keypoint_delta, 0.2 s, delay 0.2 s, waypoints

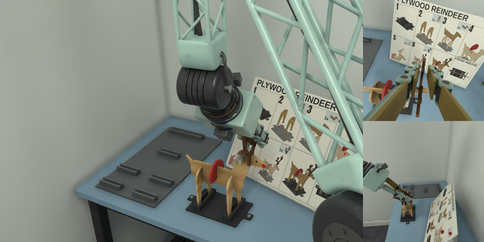R 140 607 1018, 36 72 59, 84 2 -54, 20. Camera 845, -4 47 88, 100 8 0

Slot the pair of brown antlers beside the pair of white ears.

R495482491466499523533502480
